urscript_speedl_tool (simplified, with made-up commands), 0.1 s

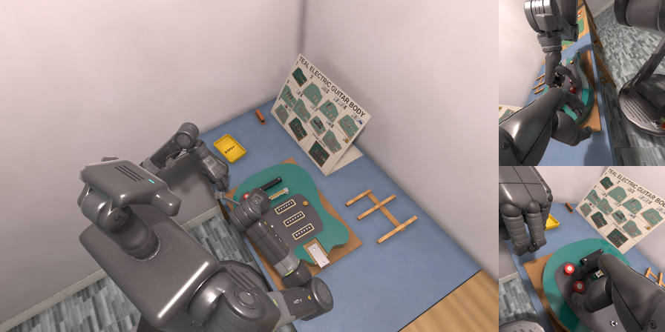R -77 993 471, -18 98 9, 50 1 87, 26, tips 15 27 125, 23 67 125, 7 67 126, -10 41 63, -22 40 56. L -204 959 549, 0 100 0, -76 0 65, 25, tips 15 -27 125, 23 -67 126, 7 -67 125, -10 -40 66, -21 -39 59. Base. Camera 1890, -7 84 54, 100 9 0

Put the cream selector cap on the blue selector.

right: speedl(in_tool([-0.001, 0.002, -0.009, 0.00, 0.00, 0.00]), a=5)
right: rq_move(186)
right: set_thumb([0.000, 0.000, 0.000])
right: set_index([0.000, 0.000, 0.000])
right: set_middle([0.000, 0.000, 0.000])
right: set_ring([0.000, -0.002, 0.014])
right: set_little([0.000, 0.000, 0.000])
left: speedl(in_tool([0.000, 0.000, 0.000, 0.00, 0.00, 0.00]), a=5)
left: rq_move(187)
left: set_thumb([0.000, 0.000, 0.000])
left: set_index([0.000, 0.000, 0.000])
left: set_middle([0.000, 0.000, 0.000])
left: set_ring([0.000, 0.000, 0.000])
left: set_little([0.000, 0.000, 0.000])
set_base([0.000, 0.000, 0.00])
